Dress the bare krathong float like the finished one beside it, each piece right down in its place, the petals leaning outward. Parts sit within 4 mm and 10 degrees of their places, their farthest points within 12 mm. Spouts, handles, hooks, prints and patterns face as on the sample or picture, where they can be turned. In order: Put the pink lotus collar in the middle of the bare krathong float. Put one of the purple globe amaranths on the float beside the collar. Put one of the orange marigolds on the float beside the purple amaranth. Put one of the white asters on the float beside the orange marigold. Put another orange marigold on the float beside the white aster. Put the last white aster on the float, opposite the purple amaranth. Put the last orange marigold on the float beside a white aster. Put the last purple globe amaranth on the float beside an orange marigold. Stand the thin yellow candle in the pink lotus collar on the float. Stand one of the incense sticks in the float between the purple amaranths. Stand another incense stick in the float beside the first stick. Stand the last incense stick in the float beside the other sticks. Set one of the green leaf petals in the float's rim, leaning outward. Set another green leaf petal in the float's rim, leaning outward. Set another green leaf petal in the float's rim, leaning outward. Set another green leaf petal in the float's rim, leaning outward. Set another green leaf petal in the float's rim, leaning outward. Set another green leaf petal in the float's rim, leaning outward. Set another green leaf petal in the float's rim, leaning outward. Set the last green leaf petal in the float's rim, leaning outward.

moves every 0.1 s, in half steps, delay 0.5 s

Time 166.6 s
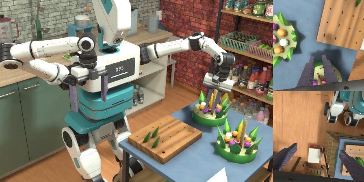C527 R459664532500600500574500567128e386614534 L591694579490599503402489519022e583629651

L436496474513398491500
L434496475513398493500
L434498475513398495500
L432500475514398499500
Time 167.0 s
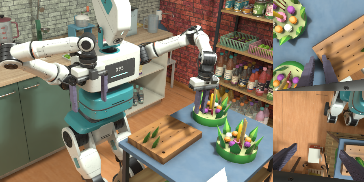C527 R459664532500600500574500567128e386614534 L577692572500600500416500445022e577620645

L425502474515400503500e454494446
L416504470513404505500
L414510468509416504500
L414522468507434505500
